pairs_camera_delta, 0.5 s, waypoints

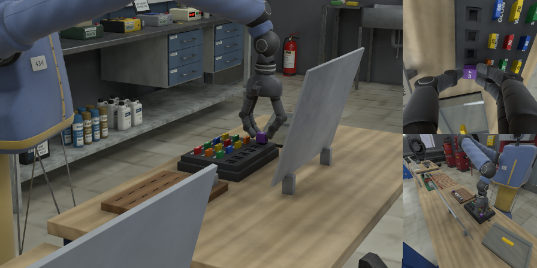R 183 -9 2010, -2 96 29, -87 -16 47, 25, tips 0 -25 176, 15 23 178, -15 23 178. Base. Camera 624, 1 -96 -27

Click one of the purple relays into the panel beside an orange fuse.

position x=+0 y=+8 z=+2 grip=-17 thumb thumb_x=+0 thumb_y=+27 thumb_z=-11 index index_x=+0 index_y=-21 index_z=-8 middle middle_x=+0 middle_y=-22 middle_z=-8 | base forward=+0 left=+0 turn_left=+0.0
